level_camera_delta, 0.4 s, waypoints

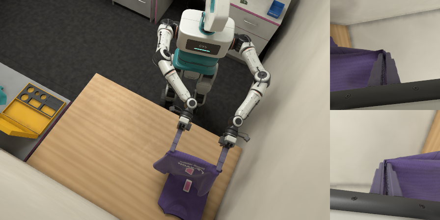R 137 1251 342, -37 21 -91, 8 98 19, 6. L 369 1251 249, -37 21 -90, -8 -98 -19, 6. Base. Camera 2456, 7 91 41, 100 -8 0

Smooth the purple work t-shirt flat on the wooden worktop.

R500500500501500500501 L500499500501500500500 B500500500
